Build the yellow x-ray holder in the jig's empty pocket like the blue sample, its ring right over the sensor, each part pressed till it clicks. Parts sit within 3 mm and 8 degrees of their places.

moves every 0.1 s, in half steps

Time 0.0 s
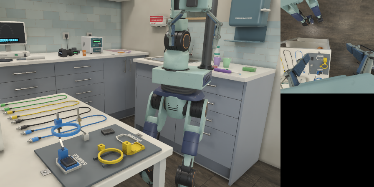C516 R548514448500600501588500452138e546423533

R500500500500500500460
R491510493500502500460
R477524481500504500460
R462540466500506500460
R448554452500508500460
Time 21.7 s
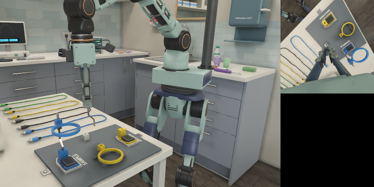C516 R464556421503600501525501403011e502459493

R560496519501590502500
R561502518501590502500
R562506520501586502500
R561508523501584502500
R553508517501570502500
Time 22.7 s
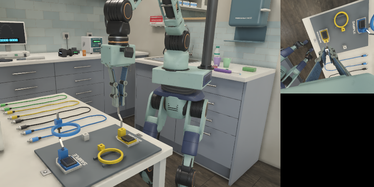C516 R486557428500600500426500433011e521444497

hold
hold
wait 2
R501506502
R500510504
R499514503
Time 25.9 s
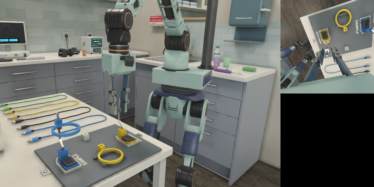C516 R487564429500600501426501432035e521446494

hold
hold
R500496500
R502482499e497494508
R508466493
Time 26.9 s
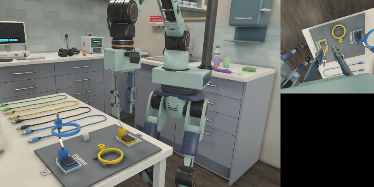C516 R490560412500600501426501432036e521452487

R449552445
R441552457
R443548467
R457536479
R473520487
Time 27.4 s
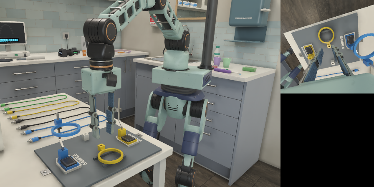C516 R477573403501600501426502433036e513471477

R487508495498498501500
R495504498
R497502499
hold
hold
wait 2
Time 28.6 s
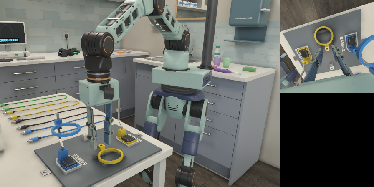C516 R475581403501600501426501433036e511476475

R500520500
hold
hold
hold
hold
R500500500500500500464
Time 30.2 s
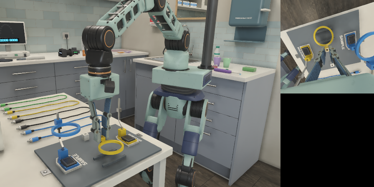C516 R476575404500600500426500433015e512470477

R510412541e510428546
R513412547
R515418552
R520426559
R528446564
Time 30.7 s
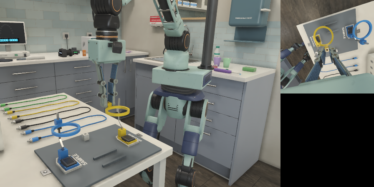C516 R480552418500600500426500432015e518450491

R535466564
R531486550
R521500530
R511504515
R504502505
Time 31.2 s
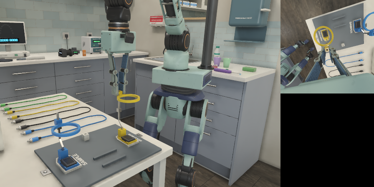C516 R486547429500600501426501432015e523440500

hold
hold
hold
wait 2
R499506498
R499510498
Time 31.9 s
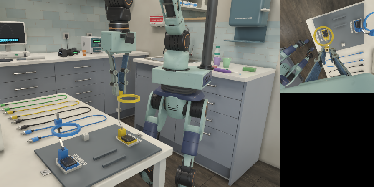C516 R487548429500600501426501432015e523441500

R499514498
R500516500
R500522500
R500526500
R500530500
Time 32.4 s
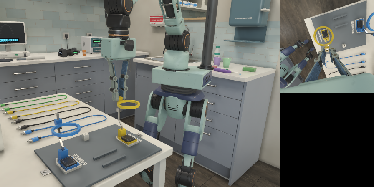C516 R487553429500600501426501432015e522442498

R500532500
R499526498
R500516500
R500514500
R500518500
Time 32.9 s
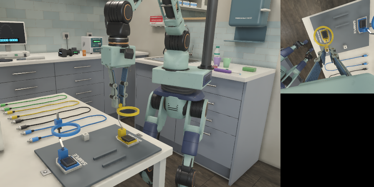C516 R486558429500600500426500432015e521444496

R502524499
R502528499
R502528499
hold
hold
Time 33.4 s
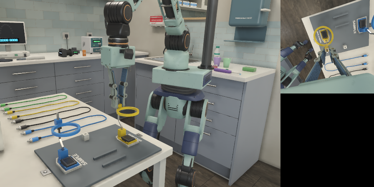C516 R486559429500600500426500432015e521444496

R504516498
R504506498
R502500499
R502496499
R502494499499500498500
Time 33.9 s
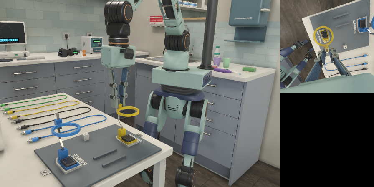C516 R486558429500600501426501432015e521444496

hold
R502502499
R502506499
R502506499
hold
hold
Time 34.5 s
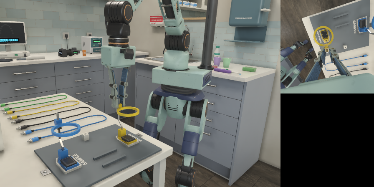C516 R486559429500600501426501432015e521444496

R502502499499500498540
hold
R500502500
hold
hold
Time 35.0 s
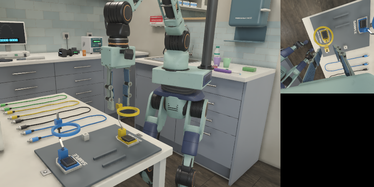C516 R486559429501600500426501432055e521444496

hold
hold
hold
R500488500
R500466500
R505442507e507478527
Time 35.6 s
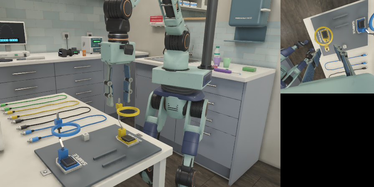C516 R487554429501600500426501432055e522443498

R513422521
R520416537
R527424550
R525438544
R516454528
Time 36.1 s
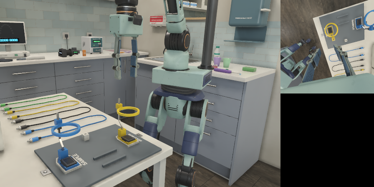C516 R492534439500600500426500432055e529432512

R505474513
R502488504
hold
hold
hold
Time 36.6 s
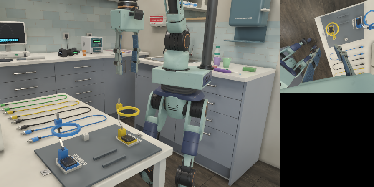C516 R493531440501600500426501432055e530431514

hold
hold
hold
hold
hold
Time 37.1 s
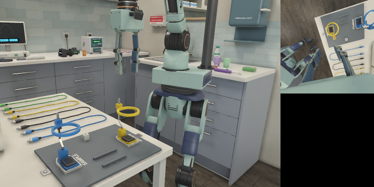C516 R493531440501600500426501432055e530431514

done
